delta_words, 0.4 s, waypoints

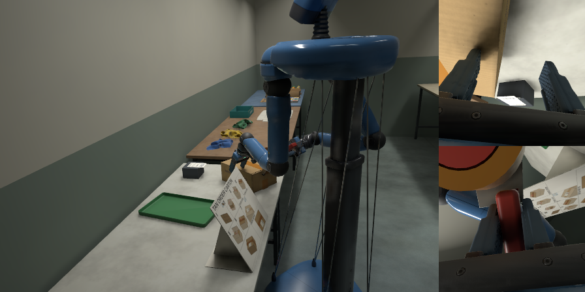R 294 595 1662, -91 21 -37, 38 79 -48, 27. L 55 710 1786, -26 88 40, -80 3 -60, 74. Base. Camera 850, -2 30 95, 100 7 0

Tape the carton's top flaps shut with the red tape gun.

R left 4 down 10 away 5 tipaway 4 tipleft 3 close 14 L left 1 down 14 tipnear 2 tipleft 1 open 1 B500500500
